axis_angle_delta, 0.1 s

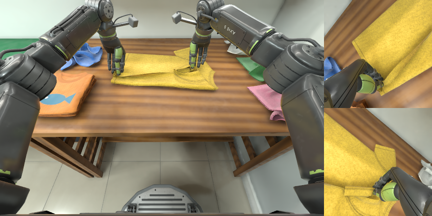R 632 -136 34, -37 4 -93, 92 -10 -37, 0, tips 15 41 125, 22 52 126, 6 51 126, -13 47 121, -28 49 109. L 585 181 32, -56 6 -83, -82 8 56, 0, tips 16 -40 125, 22 -52 126, 4 -49 124, -12 -48 122, -27 -49 110. Base. Head 0 52. Camera 99 0 399, 62 0 -78, 0 -100 0

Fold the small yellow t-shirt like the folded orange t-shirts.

right position: 0.1 0.0 -0.2; rotation: -0.35 -0.87 -0.35 0.2; thumb: 0.7 4.2 -2.6; index: -0.4 -2.6 -1.3; middle: -0.1 -1.3 -0.7; ring: 0.0 0.0 0.0; little: 0.0 0.0 0.0
left position: 0.2 0.0 -0.1; rotation: 0.83 0.54 -0.13 0.2; thumb: 0.5 -4.3 -2.6; index: -0.4 2.6 -1.3; middle: 0.1 0.9 -0.5; ring: 0.0 0.0 0.0; little: 0.0 0.0 0.0
base: 0.0 0.0 0.0
head: 0.1 0.0
